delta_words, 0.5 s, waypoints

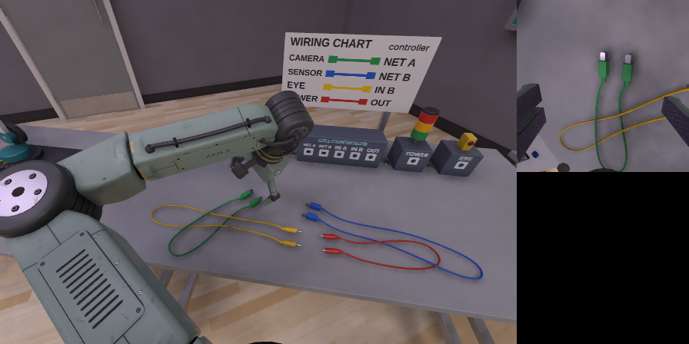R -20 412 439, -28 90 32, 61 43 -67, 120. Base. Camera 505, 0 65 76, 100 0 0

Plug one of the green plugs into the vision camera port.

R left 4 down 13 away 4 close 43 B500500500
